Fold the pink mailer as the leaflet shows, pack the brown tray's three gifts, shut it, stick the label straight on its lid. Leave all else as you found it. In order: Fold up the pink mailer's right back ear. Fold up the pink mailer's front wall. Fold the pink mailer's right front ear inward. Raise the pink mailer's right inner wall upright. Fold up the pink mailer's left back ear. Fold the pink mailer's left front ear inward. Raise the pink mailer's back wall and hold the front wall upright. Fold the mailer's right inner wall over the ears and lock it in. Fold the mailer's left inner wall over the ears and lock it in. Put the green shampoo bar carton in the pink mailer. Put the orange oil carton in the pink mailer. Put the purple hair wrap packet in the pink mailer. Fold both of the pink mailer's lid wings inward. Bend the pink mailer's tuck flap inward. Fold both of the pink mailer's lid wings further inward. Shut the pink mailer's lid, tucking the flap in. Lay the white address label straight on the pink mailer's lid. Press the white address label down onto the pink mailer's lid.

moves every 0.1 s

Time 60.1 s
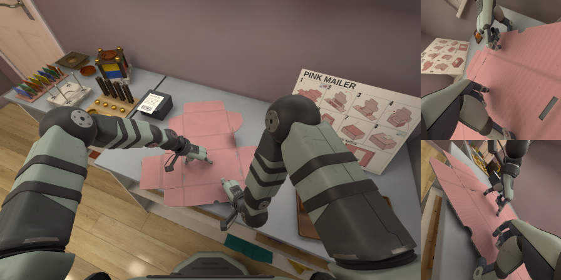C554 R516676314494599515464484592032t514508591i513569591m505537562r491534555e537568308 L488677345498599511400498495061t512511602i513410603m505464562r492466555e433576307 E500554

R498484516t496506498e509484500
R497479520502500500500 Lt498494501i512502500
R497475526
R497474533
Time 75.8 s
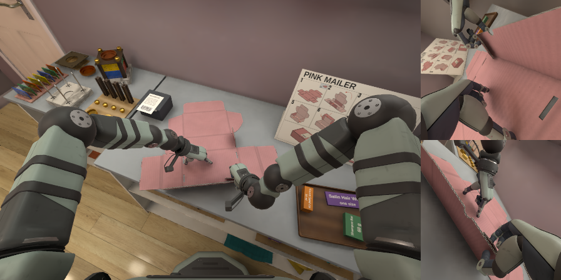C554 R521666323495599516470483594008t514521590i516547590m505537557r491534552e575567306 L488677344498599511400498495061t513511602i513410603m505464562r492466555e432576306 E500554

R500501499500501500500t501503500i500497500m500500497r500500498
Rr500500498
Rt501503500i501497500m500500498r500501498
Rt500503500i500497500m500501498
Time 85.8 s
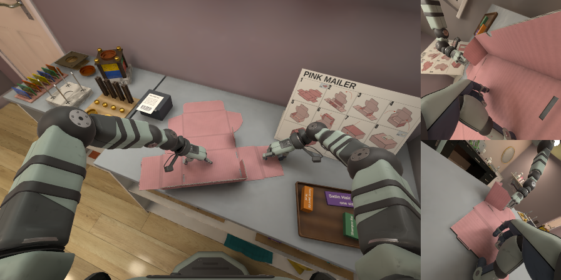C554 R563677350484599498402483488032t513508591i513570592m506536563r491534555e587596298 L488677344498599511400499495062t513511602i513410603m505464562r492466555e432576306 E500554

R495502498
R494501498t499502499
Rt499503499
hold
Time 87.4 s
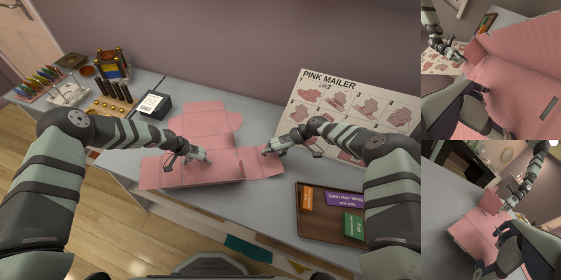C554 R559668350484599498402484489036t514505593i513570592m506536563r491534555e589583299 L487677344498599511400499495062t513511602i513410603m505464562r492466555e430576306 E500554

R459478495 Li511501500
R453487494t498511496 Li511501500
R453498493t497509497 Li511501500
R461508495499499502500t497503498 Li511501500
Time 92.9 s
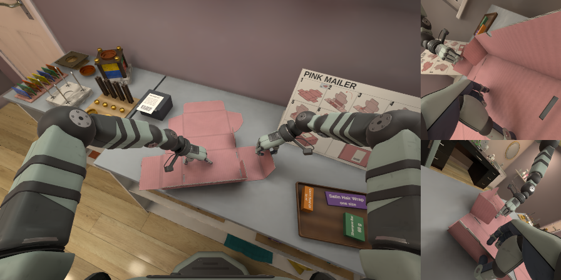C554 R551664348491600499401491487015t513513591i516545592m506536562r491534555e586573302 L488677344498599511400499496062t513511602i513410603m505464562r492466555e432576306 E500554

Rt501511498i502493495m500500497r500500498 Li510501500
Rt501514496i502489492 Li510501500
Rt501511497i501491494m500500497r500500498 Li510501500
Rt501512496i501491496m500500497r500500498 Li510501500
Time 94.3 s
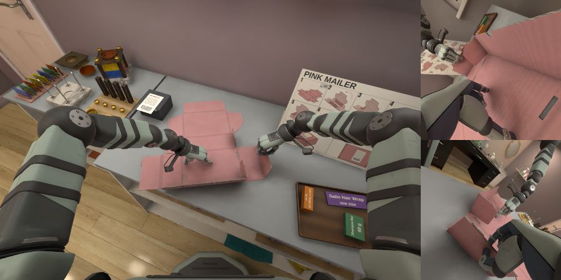C554 R550663348493600499401493488000t514526591i517537589m506537553r491535548e585571302 L488677344498599511400499496062t513511602i513410603m505464562r492466555e432576306 E500554

R489485500501500489500t501511493i502490491r500501499
R485481499502500488500
R482479499502500488500
R480480499501500488500
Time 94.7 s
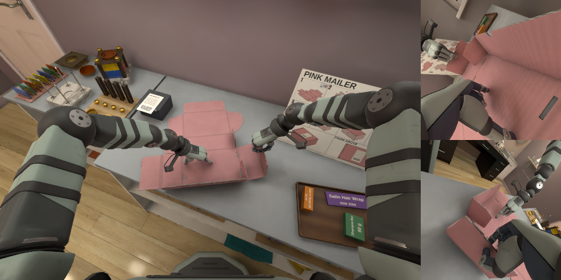C554 R546656347510599501401510489000t514526591i517537589m506537553r491536547e576557304 L488677344498599511400499495062t513511602i513410603m505464562r492466555e432576306 E500554

R477482499501500489500
R475485498501500489500e472479499
R473488498501500490500
R472491498501500490500
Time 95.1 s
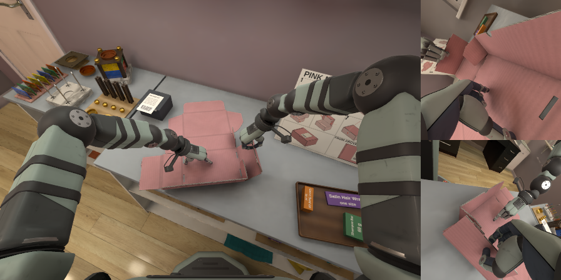C554 R536649346526596503404526490000t514526591i517538590m506537553r491536547e564547303 L488677344498599511400499495062t513511602i513410603m505464562r492466555e432576306 E500554

R471495498501500490500
R471498498501499491500
R476500498500499494500
R482502499500500496500
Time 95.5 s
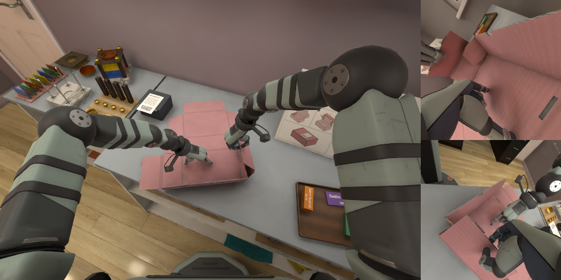C554 R526648345539592504409539490000t514526591i517538590m506537553r491536547e551544303 L488677344498599511400498495062t513511602i513410603m505464562r492466555e433576306 E500554

R490502500
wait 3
Rt501510494i503488489 Li510502500
hold
hold
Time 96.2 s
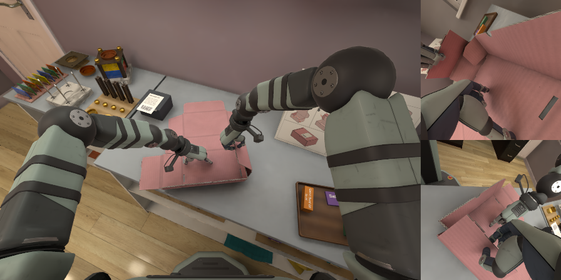C554 R523648345541591505409541490000t514526591i517539590m506537553r491536547e548545303 L488677344498599511400498495061t512511602i513410603m505464562r492466555e432576306 E500554

R508501501499500504500t500508497i502490492
R518500503499500507500t500503499i501496497
R531500504499500512500t500499500i500500501
R540501505498499515500i500501500
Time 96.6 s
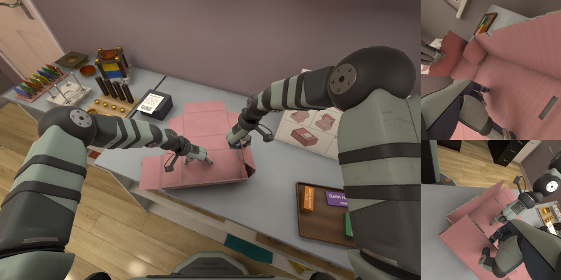C554 R530648346532595504406533490000t514525591i517539591m506537553r491536547e557545303 L488677344498599511400498495061t512511602i513410603m505464562r492466555e433576306 E500554

R543502505498500517500t500499499i500501500
R539500505498500517500t500499499i500502500 Li510502501
R529490503498500514500t500497500i500503501
R518479502498500512500t500495500i499507501m500499502r500499502
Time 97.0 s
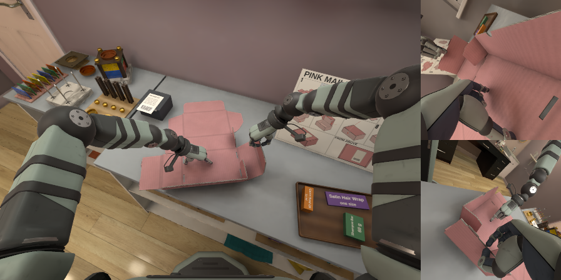C555 R544646347510600501401510489003t514524590i517541591m506537553r491536547e576550301 L488677344498599511400498495062t513511602i513410603m505464562r492466555e432576306 E500554

R509476501499500509500t499492501i498513501m500500505r500498505
R503480501499500506500t499491500i498516500m500500505r500498506
R500489501t498491501i498516500m500500505r500499505
Rt498493500i499512500m499500505r500500504
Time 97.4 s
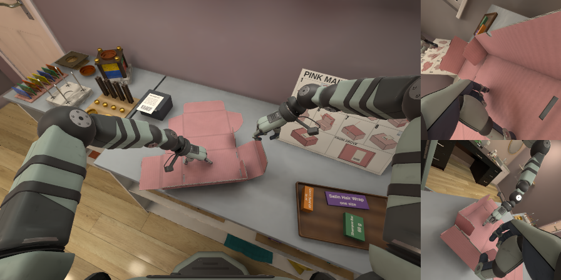C554 R546638348500600500401500489021t513514591i515557592m506537558r491534553e582548299 L488677344498599511400499495062t513511602i513410603m505464562r492466555e432576306 E500554

Ri499507500
R500501500t500499499m500500503
Rt501502500
Rt501503500m500500501
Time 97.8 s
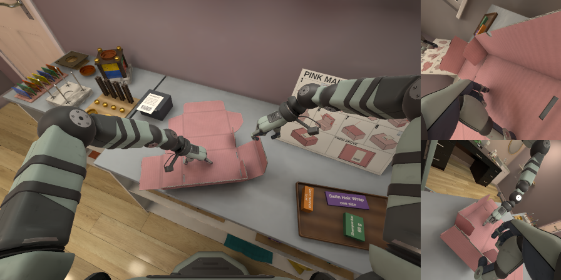C554 R546638347500600499401500489027t513511591i514564592m505537562r491534555e582548299 L488677344498599511400499495062t513511602i513410603m505464562r492466555e432576306 E500554

Rt501503500
Rt501503500
hold
hold
hold
hold
hold
hold
hold
hold
hold
hold
hold
Li510502501
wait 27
Li510503501
Li510503501
Rt500499500i500502500 Lt498492503i508503501
R495498500501500500500t499495500i499505500 L497515490t500489501i502506502
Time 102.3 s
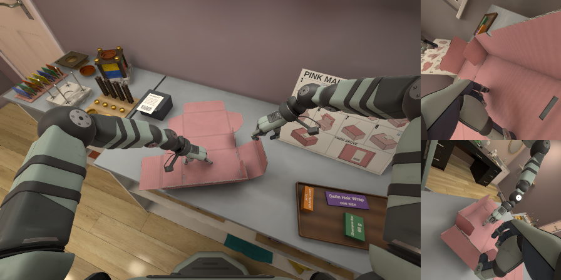C554 R546638347500600499401500489024t514514591i514564592m505537562r491534555e582548299 L488677344498599511400499496062t512511602i513410603m505464562r492466555e432576306 E500554

R487496499502500500500t499492503i499508503 L497509490t500485495i500509501
R477493498503500500500t499489507i499509507 L496498492t501480489i501512497
R469490497504500500500t500489510i500511510 L496485494499502501500
R468490496504500501500t500490511i500508511e491492500 L489474502501500499500t501495494i503512494
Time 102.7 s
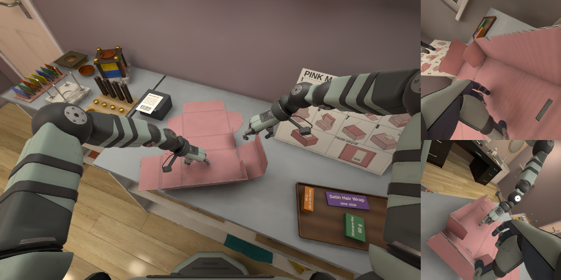C555 R538636346500600503401500489040t513503598i512576599m505537562r491534555e578544297 L487674340497600509400497497038t512493594i512422602m505464562r492466555e431572304 E500554

R472493495503500501500t502489507i500508507 L484469509502498498500t501498497i501505494
R474501496502500500500t500491502i500506502 L476473516503496497500i500504494
R470510497502500500500i500506499 L470478523504495495500i500504494
R464518498t499497499 L463486524505495494500t500495500i500506500
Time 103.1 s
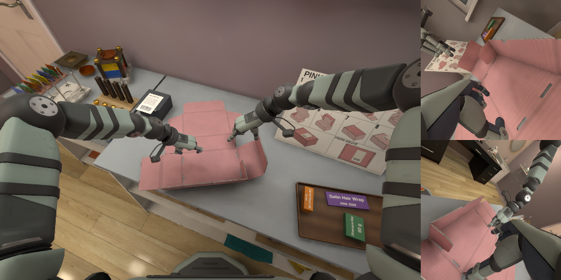C555 R526636345499600507401500489056t513492604i512584605m505537562r491534555e573543299 L478663348502599513400503492033t513491591i513428594m505464562r492466555e422565302 E500554

R459522497 L460493522506494494500t499500500i500500499
R463528496501500500500 L460500517506494494500t500499500i500501500
R472534496 L462505512506495495500t500494499i501507497m500500498r500500498
R485540497 L470507507506496496500t501488498i502513496m500500497
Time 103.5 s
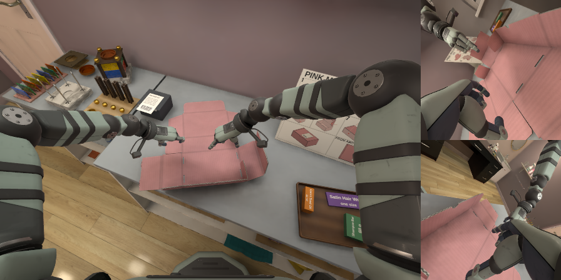C555 R511648344500600508401501489059t513491603i512588604m505537562r491534555e564551304 L462662356509597522402512484029t513489591i513432593m505464562r492466555e412569297 E500554

R495543498 L480506504505498497500t500502500i500498499m500500499r500500499
R501537499 L490504502t500506500i499494499m500500502r500500501
R502526499 L497501500i499492500m500500502r500500502
R502514499 L501500499500499500500
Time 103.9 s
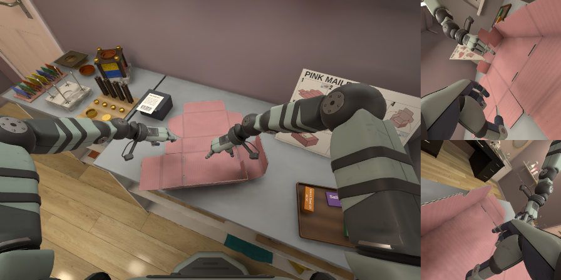C555 R509663344499600508401500489059t513491603i512588604m505537562r491534555e561564307 L456664357511596527403516483029t513489591i513431591m505464562r492466555e409572295 E500554

R501505498
hold
hold
hold
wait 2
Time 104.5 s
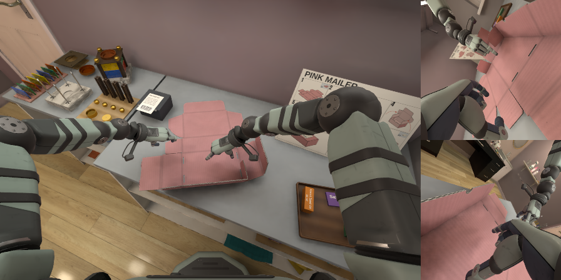C555 R509665344499600508401500489059t513491603i512588604m505537562r491534555e561565307 L456664357511596527403516482031t513491591i513431591m505464562r492466556e409572295 E500554

R502499498 L502499499
hold
hold
hold
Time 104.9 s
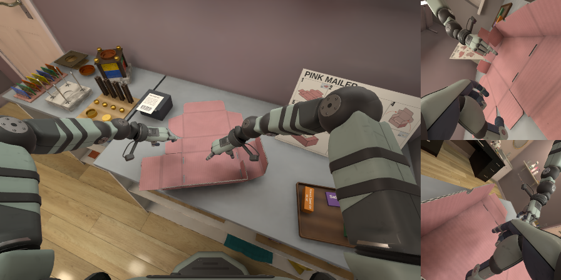C555 R510665344499600508401500489059t513491603i512588604m505537562r491534555e561565307 L456664358511596527403516482031t513491591i513431591m505464562r492466556e409572295 E500554

R501505499
R501511498
R500517498
R500520499
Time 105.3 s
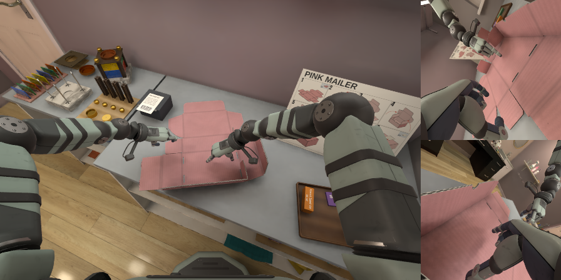C555 R510670344499600508401500489059t513491603i512588604m505537562r491534555e561568307 L456664358511596527403516482031t513491591i513431591m505464562r492466556e409572295 E500554

R501518499
R501513498
R500506498
hold
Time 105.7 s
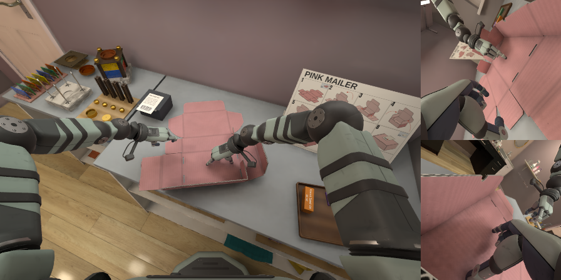C555 R509675344499600508401500489059t513490603i512588604m505537562r491534555e560574308 L456664358511596527403516482031t513491591i513431591m505464562r492466556e409572295 E500554

R501500499i501500500
hold
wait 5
R501501499
R501503499
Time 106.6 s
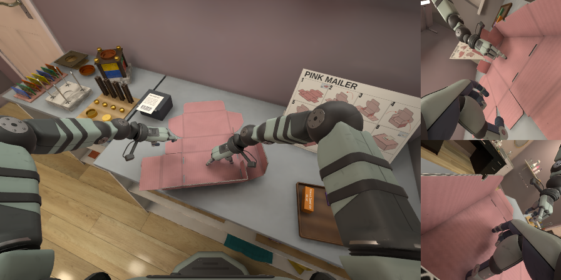C555 R510675344499600508401500489060t513490603i513589604m505537562r491534555e560574308 L456664358511596527403516482031t513491591i513431591m505464562r492466556e409572296 E500554

R501506499t499500499
R501509498i500499500
R501511498
R502513499t499503500
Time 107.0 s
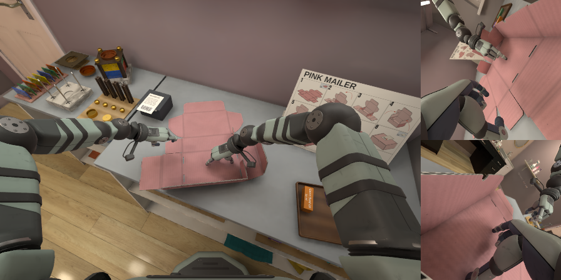C554 R509675345499600509401500489062t513488602i512588604m505537562r491534555e559575309 L456664358511596527403516482031t513491591i513431591m505464562r492466556e409573297 E500554

R502514499t500505501
R502515499t500507502
Rt499508502i500498500
R502515498t499508502i500496501
Ri500495502
Ri500493502
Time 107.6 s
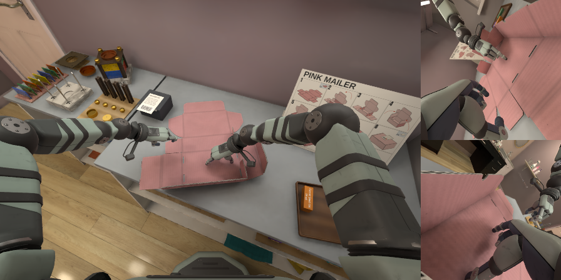C554 R509675346499600509401500489061t513489602i513589603m505537562r491534555e559575310 L456664359511596527403516482031t513491591i513431591m505464562r492466556e409573298 E500554

Ri500491503
Ri500490502
Ri500489503
Rt498507502i500488503
Rt498507501i501487503
Ri501486503
hold
R503516498t497508501
hold
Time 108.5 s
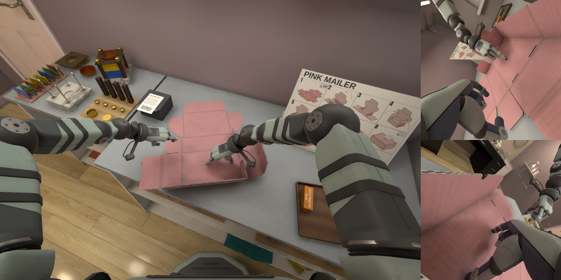C554 R509675346498600509401499489062t513488602i513587604m505537562r491534555e559576310 L456664359511596527403516482031t513491591i513431591m505464562r492466556e409573298 E500554

hold
hold
hold
hold
Rt496508502
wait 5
Rt496509501
Rt496508501
hold
Rt496508501
Rt496509502
hold
hold
hold
